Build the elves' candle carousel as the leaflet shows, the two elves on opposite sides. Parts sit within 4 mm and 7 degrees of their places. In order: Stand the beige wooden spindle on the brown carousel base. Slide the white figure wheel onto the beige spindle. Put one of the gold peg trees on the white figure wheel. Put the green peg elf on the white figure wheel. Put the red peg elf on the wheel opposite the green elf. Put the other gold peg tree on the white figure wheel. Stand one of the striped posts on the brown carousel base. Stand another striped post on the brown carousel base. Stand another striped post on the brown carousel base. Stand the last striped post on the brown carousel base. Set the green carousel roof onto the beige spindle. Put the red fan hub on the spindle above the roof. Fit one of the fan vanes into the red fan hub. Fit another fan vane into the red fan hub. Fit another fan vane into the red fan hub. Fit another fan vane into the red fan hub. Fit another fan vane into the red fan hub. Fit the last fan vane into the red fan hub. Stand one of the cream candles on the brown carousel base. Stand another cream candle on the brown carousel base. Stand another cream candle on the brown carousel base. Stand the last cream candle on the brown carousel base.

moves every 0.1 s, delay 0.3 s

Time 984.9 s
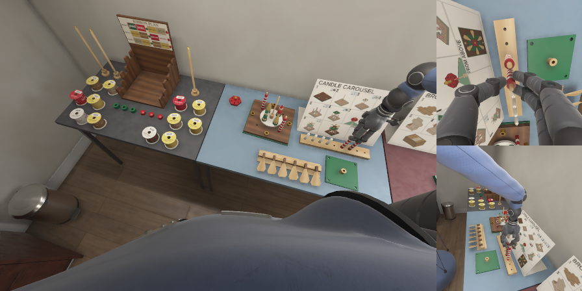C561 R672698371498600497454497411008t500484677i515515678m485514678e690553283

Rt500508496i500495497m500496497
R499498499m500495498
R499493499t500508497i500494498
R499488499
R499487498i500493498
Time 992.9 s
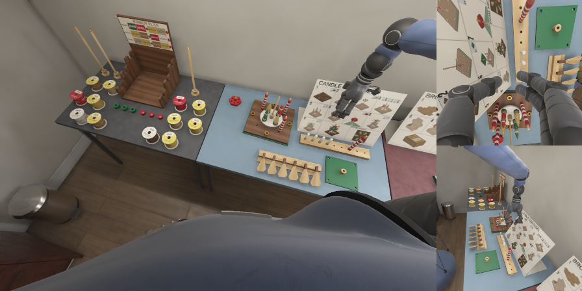C561 R649677393499600496457496410027t500474676i515524678m485524678e683549301

R542507467501507500500
R539509470501505500500
R530511477500504499500
R518511485500503499500
R507507493
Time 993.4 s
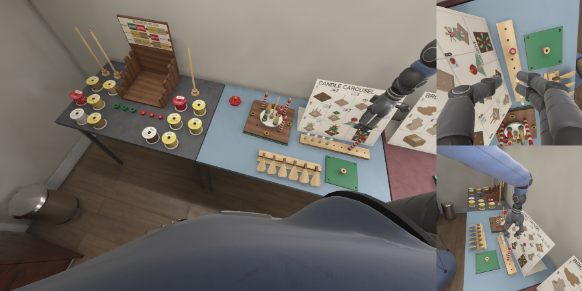C561 R673681375498600497443496418027t500474676i515524678m485524678e691551279

R501501497
hold
hold
R499504499
R499511499
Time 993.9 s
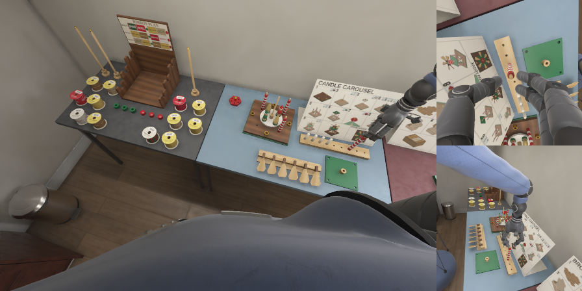C561 R682686369498600497440497420027t500474676i515524678m485524678e692552273

R499519499
R499523499t500504500i500496500m500496500
R499520499500500500500t500502500i500498500m500499500
R499514498t500505499i500495499m500496499
R498506498t500501500i500499500m500499500
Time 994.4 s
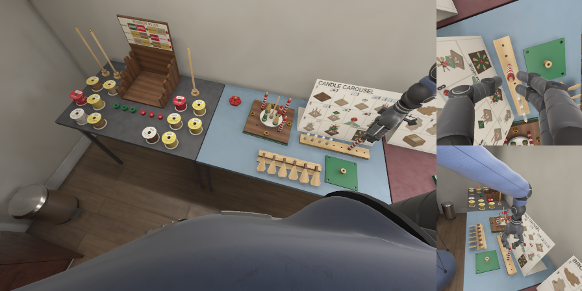C561 R682690369498600497440497420027t500474676i515524678m485524678e692553276

Rt500503499i500497499m500498499
Rt500501501i500499500m500499501
Rt500501500i500498500m500499500
Rt500501501i500498501m500498501
Rt500504500i500496500m500495500
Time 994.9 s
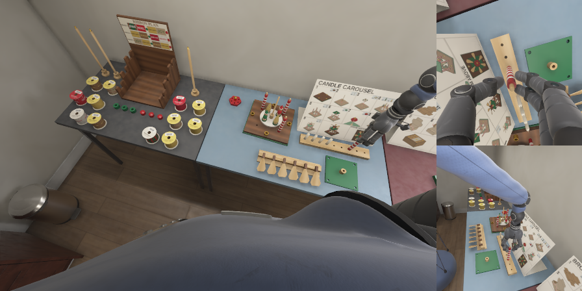C561 R682698368498600497440496420020t500478676i515520678m485521678e691554278

Ri500495500
Rt500505500i500494500m500495500
Rt500505500i500495500m500495500
Ri500495500m500495500
Rt500501499i500498499m500499499
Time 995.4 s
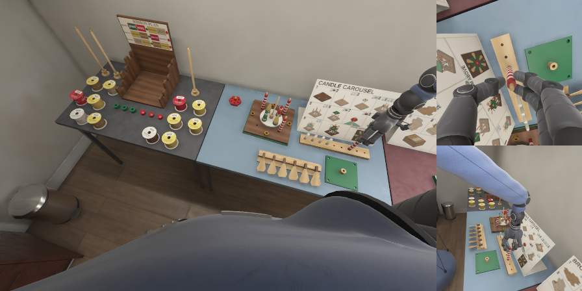C561 R682698368498600497440496420012t500482676i515516678m485517678e691554278

Rt500503498i500496498m500498498
Rt500506497i500495497m500496498
Rt500508497i500494498m500495498
R499493499t500505498i500497499m500497499
R499488499
